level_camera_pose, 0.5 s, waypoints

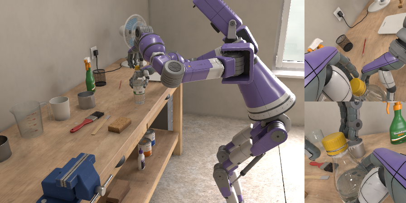R -98 543 1479, -21 65 -73, -96 0 27, 54, tips 15 12 124, 21 79 125, 4 82 126, -12 80 122. L -95 436 1481, 0 100 -1, 56 -1 -83, 40, tips 15 -19 124, 21 -74 125, 4 -74 125, -12 -75 122. Camera 1529, -2 40 92, 100 4 0
R476636620479565427404500527054t500500500i500500500m500500500r500500500 L476609620500600499556499417040t500500500i500500500m500500500r500500500

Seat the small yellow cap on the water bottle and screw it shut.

R475636620479565426404500527040t501535492i499481496m501489498r501495500 L476609620500600500598500481027t500494500i500508500m500508500r500508500
